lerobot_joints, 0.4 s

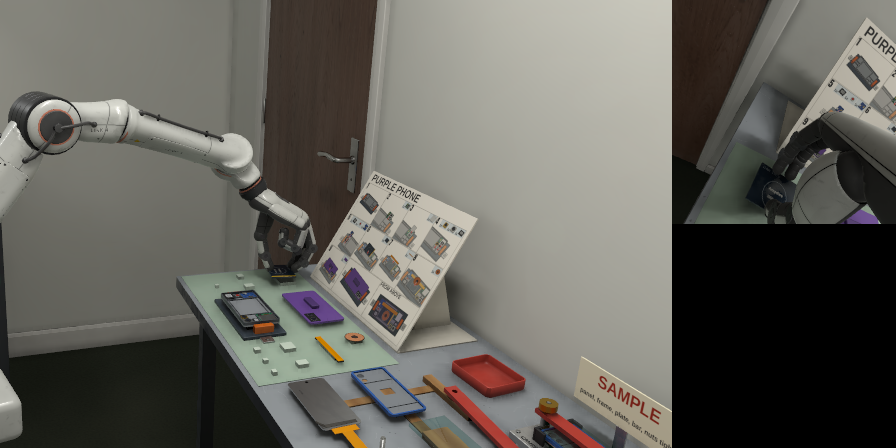R joints -5 31 77 -37 47 29, 809 28 827, 0 0 -100, 93 -37 0, 37, tips 21 38 176, 34 94 177, 9 98 178, -14 59 81, -31 59 73. Torso joints 308. Base. Camera -102 -1286 1395, 61 75 -28, 79 -61 8
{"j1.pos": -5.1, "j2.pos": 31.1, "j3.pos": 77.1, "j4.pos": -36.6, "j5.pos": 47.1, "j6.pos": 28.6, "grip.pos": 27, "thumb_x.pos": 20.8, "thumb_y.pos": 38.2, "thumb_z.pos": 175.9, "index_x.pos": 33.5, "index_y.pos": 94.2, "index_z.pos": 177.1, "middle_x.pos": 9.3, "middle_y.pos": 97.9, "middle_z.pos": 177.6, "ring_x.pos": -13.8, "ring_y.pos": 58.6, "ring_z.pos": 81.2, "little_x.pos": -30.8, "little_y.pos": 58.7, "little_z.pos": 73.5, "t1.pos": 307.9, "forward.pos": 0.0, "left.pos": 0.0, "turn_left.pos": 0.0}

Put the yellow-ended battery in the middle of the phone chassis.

{"j1.pos": -5.1, "j2.pos": 31.0, "j3.pos": 76.6, "j4.pos": -36.4, "j5.pos": 47.8, "j6.pos": 28.0, "grip.pos": 16, "thumb_x.pos": 21.6, "thumb_y.pos": 44.2, "thumb_z.pos": 174.7, "index_x.pos": 33.4, "index_y.pos": 93.0, "index_z.pos": 177.0, "middle_x.pos": 9.2, "middle_y.pos": 94.2, "middle_z.pos": 176.5, "ring_x.pos": -14.3, "ring_y.pos": 61.8, "ring_z.pos": 79.0, "little_x.pos": -30.7, "little_y.pos": 59.5, "little_z.pos": 72.1, "t1.pos": 307.9, "forward.pos": -0.1, "left.pos": 0.1, "turn_left.pos": 0.0}
